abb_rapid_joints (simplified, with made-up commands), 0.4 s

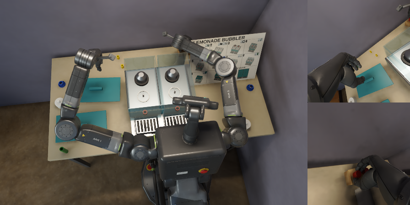R joints 120 6 -118 56 79 -77 93, 728 -102 63, -1 -1 -100, 76 -66 0, 23, tips 15 28 124, 24 67 125, 6 66 125, -10 40 65, -22 39 59. L joints 152 66 -99 94 97 -93 26, 511 378 312, -9 0 -100, -100 4 9, 28, tips 15 -25 125, 21 -68 125, 4 -68 125, -12 -68 122, -28 -71 109. Torso joints 111. Base. Camera -116 192 1343, 36 -5 -93, -12 -99 1
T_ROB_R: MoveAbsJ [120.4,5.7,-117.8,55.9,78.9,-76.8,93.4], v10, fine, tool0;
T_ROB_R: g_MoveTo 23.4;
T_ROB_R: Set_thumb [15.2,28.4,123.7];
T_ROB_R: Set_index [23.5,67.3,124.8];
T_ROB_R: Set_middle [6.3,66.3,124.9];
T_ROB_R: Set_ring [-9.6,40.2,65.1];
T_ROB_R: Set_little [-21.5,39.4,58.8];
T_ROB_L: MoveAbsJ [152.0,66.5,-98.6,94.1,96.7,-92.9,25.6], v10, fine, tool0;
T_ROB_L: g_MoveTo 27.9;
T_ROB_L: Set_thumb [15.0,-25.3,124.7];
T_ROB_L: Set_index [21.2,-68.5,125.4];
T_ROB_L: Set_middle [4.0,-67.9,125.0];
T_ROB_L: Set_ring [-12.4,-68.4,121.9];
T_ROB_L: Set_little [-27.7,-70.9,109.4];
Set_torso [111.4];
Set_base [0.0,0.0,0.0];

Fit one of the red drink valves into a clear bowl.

T_ROB_R: g_MoveTo 4.5;
T_ROB_R: Set_thumb [15.1,33.4,124.5];
T_ROB_R: Set_index [23.6,61.4,125.2];
T_ROB_R: Set_middle [6.3,60.0,125.3];
T_ROB_R: Set_ring [-9.6,40.2,66.1];
T_ROB_R: Set_little [-20.5,39.4,59.3];
T_ROB_L: g_MoveTo 28.0;
T_ROB_L: Set_thumb [15.1,-25.6,124.7];
T_ROB_L: Set_index [21.4,-68.1,125.4];
T_ROB_L: Set_middle [4.1,-67.8,125.0];
T_ROB_L: Set_ring [-12.4,-68.5,121.8];
T_ROB_L: Set_little [-27.6,-70.3,109.3];
Set_base [0.0,0.2,0.0];
